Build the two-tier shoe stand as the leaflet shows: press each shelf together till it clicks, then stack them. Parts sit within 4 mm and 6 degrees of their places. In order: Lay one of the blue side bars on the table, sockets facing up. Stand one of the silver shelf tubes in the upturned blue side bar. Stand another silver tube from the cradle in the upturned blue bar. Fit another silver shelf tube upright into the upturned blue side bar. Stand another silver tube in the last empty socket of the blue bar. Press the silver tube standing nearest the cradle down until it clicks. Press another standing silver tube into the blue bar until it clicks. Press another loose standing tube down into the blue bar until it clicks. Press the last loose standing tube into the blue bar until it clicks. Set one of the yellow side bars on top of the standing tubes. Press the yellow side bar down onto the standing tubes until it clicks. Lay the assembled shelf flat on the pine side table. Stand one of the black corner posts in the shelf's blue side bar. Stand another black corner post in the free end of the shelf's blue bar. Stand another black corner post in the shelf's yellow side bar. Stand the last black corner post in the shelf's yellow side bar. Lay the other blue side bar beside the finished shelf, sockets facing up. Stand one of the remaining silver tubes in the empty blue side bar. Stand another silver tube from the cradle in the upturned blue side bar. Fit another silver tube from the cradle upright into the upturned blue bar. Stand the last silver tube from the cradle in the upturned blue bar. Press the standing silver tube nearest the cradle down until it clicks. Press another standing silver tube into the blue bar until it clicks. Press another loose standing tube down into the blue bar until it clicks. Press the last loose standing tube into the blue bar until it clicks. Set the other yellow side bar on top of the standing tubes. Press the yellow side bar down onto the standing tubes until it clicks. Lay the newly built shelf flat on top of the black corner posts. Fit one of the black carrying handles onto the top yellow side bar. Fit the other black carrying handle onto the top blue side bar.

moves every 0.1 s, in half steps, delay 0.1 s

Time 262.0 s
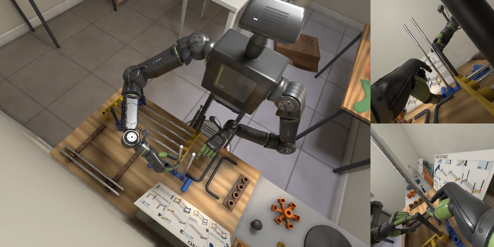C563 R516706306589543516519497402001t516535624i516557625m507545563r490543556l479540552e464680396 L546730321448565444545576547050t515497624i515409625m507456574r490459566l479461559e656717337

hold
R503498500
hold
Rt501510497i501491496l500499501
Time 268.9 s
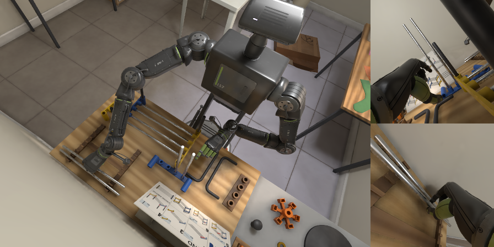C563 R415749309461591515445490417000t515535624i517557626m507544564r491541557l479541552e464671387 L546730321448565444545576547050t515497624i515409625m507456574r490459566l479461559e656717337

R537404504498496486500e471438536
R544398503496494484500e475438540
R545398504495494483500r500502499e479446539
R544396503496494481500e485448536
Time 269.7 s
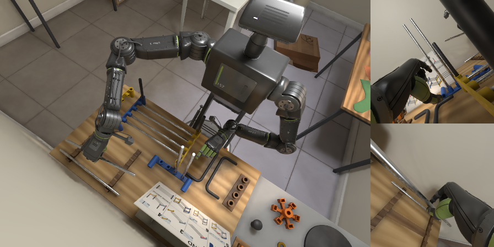C563 R433708310483598506450497413000t515535624i517557626m507545563r490543556l478542551e455648403 L546731321448565444545576547050t515497624i515409625m507456574r490459566l479461559e656716337

R564436503491490467500
R562464505491488464500
R561482503490488463500
R558496503490488463500
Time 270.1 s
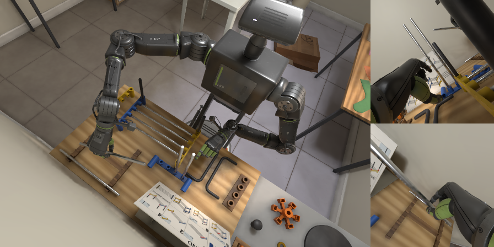C563 R447697311507600500457503410000t515535624i517557626m507545563r490543556l478542551e454645409 L546730322448565444545576547050t515497624i515409625m507456574r490459566l479461559e656718337

R558498503490488463500
R559500505490490463500t504515495
R561500503490490466500
R558500503490488466500
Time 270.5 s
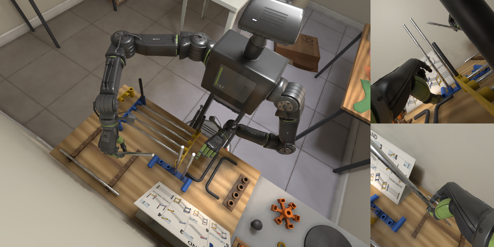C563 R461697311535594494466506406000t515535624i517557626m507545563r490543556l478542551e453649413 L546730321448565444545576547050t515497624i515409625m507456574r490459566l479461559e656718337

R559500502490488463500
R559502502490490463500
R561502503490490466500e503526506
R565502505490488466500e503524503
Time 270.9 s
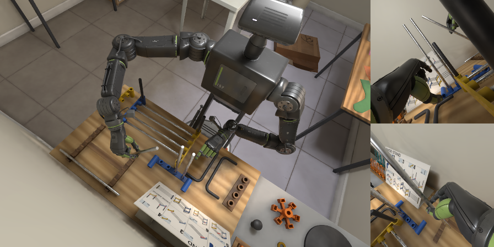C563 R474697311559580491476507403001t516535624i517557626m507545563r490543556l478542551e454655415 L546730321448565444545576547050t515497624i515409625m507456574r490459566l479461559e656718337

R569500504490488463500
R576504502491488464500
R582500503490488466500
R588502503490488466500
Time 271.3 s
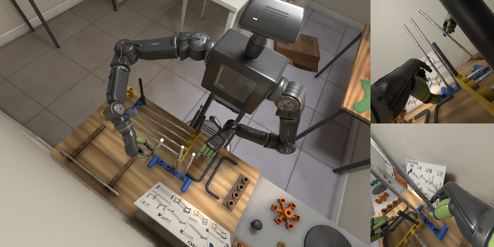C563 R490697312579561492487504401001t516535624i517557626m507545563r490543556l478542551e454661416 L546730322448565444545576547050t515497624i515409625m507456574r490459566l479461559e656717337

R582504503491490467500
R559512502494494476500
R534520501496498487500
R516514502499498496500
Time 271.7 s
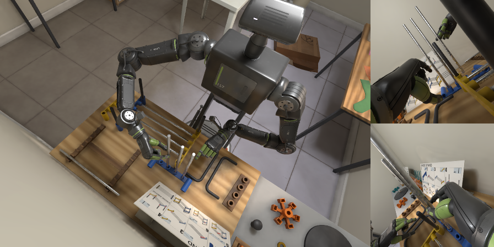C563 R505698312590543494493501400001t516535624i517557626m507545563r490543556l478542551e457671414 L546730321448565444545576547050t515497624i515409625m507456574r490459566l479461559e656717337

hold
hold
Rt502516495l501499501
hold
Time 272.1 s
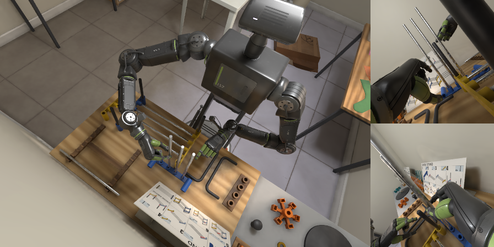C563 R506700312590542495494501400001t516535624i517557626m507545563r490543556l478542551e457673414 L546730321448565444545576547050t515497624i515409625m507456574r490459566l479461559e656717337

hold
Rl501499501
hold
Rl501499501
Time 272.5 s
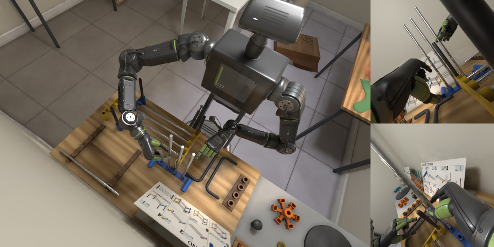C563 R506700312590542495494501400000t516536624i517557626m507545563r490543556l479540552e457673414 L546730321448565444545576547050t515497624i515409625m507456574r490459566l479461559e656717337

hold
hold
hold
R504502502501500501500
R504506502503500503500
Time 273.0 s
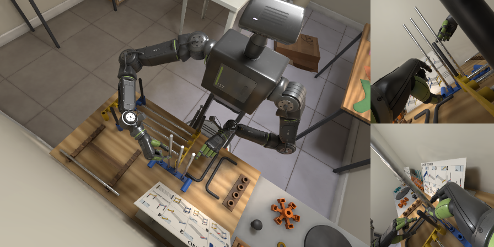C563 R506700312590542495494501400000t516536624i517557626m507545563r490543556l479539553e457673414 L546730321448565444545576547050t515497624i515409625m507456574r490459566l479461559e656717337

R504510502
R504514502
R503518500
R501516501
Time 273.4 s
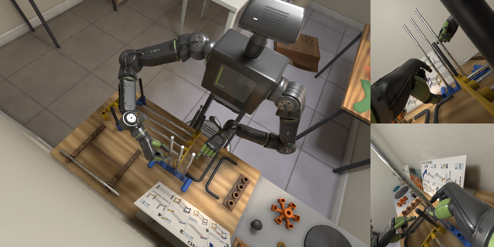C563 R507702312590544495494502400000t516536624i517557626m507545563r490543556l479539553e458674414 L546730321448565444545576547050t515497624i515409625m507456574r490459566l479461559e656717337

R499510501
R499506501499500499500
R503504503
R507502504499500501500
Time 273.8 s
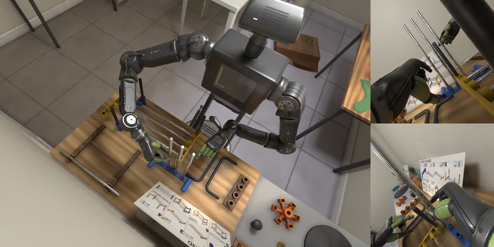C563 R506705312590543495494501400000t516536624i517557626m507545563r490543556l479539553e458676414 L546730321448565444545576547050t515497624i515409625m507456574r490459566l479461559e656717337

R507498502500500503500
R506498497503500503500
R502498496
R497500497501500499500
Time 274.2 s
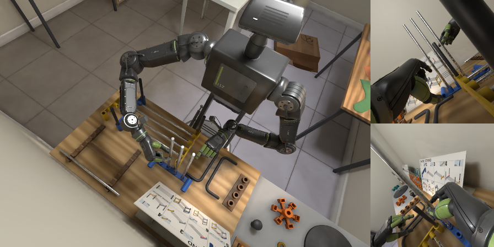C563 R507706312590544495494502400000t516536624i517557626m507545563r490543556l479539553e458675413 L546730322448565444545576547050t515497624i515409625m507456574r490459566l479461559e656717337

R497500503500500497500
R500500506499500499500e498498504
Re498496504
R504498502499500501500
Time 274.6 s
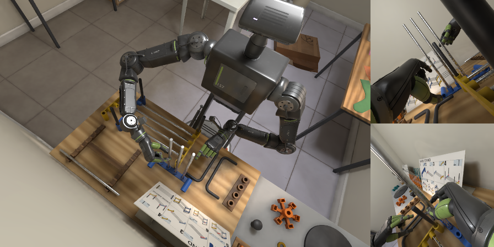C563 R506707312590543495494502400000t516536624i517557626m507545563r490543556l479539553e458675413 L546730321448565444545576547050t515497624i515409625m507456574r490459566l479461559e656717337

hold
hold
R503498500
hold
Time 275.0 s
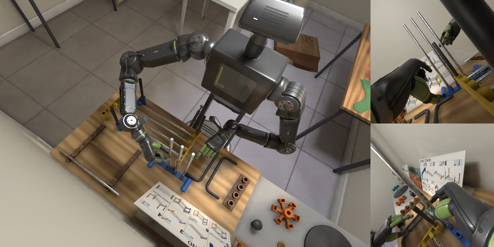C563 R507707312590544495494501400000t516536624i517557626m507545563r490543556l479539553e458675414 L546730321448565444545576547050t515497624i515409625m507456574r490459566l479461559e656717337

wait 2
Rt501508498i501492498l500499501
Rt501500500i500499500l500500501
Rt500498500i500502500l500501500
Rt500496500i500504500l500501500
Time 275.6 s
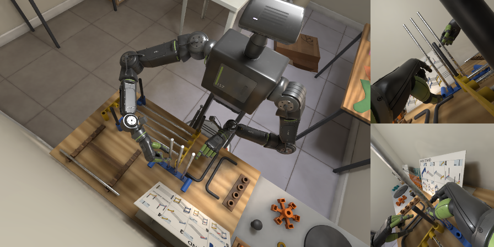C563 R507707312590543495494501400002t515534625i517558626m507545563r490543556l479539553e458675413 L546730321448565444545576547050t515497624i515409625m507456574r490459566l479461559e656717337

Rt500496499
Rt500498500i499504500m500500501r500500501
Ri499502499m500500502r500500503l501499502
Rm500499507r500498506l501498503
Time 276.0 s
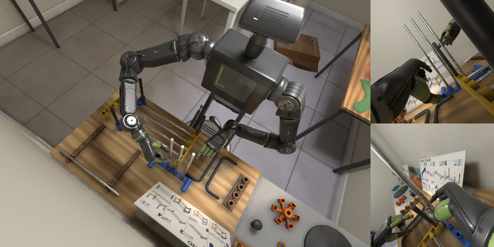C563 R507707312590543495494502400008t515531624i516563626m507545563r490543557l478540553e458675413 L546730321448565444545576547050t515497624i515409625m507456574r490459566l479461559e656717337

R494494503m500499505r500496505l500499505
R480486502m500498505r500498505
R463486502500502506500m500499504r500499503l500501503
R452496501501506513500r500500502
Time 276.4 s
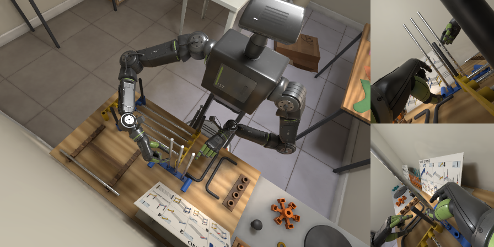C563 R503705312590544495494501400007t515531625i516563625m507543570r490540563l478538558e458675414 L546730321448565444545576547050t515497624i515409625m507456574r490459566l479461559e656717337

R446508501501512521500m500500502r500500502
R445518500500514530500m500501502
R445522497500516533500
R445526497502518534500e491470508
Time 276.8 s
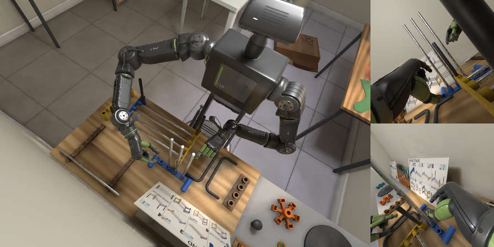C563 R491709312580559488485500401008t515531625i516563625m507543573r490540565l478539559e457671416 L546730322448565444545576547050t515497624i515409625m507456574r490459566l479461559e656717337

R446526498502518534500e491468508
R445526497500516533500e493470504
R446528495500516533500e494474500
R446528495502518534500e496478498
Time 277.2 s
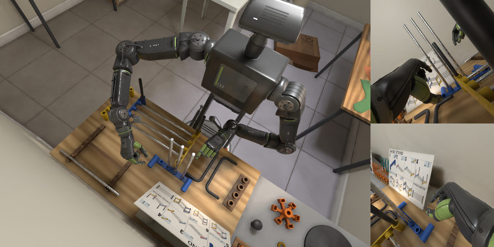C563 R477716311561577479473496404008t515531625i516563625m507543574r490540566l478539559e455665418 L546730321448565444545576547050t515497624i515409625m507456574r490459566l479461559e656717337

R448528497502518534500
R448526497502516534500
R446528495502516534500
R446528495502516534500
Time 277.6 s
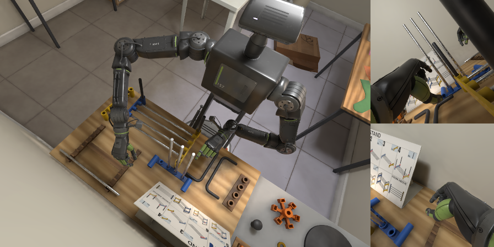C563 R464723309537589474463489408008t515531625i516563625m507543574r490540566l478539559e454660417 L546730321448565444545576547050t515497624i515409625m507456574r490459566l479461559e656717337

R446528495502518534500
R445528494500518535500
R445530494500518535500
R446530495500518535500
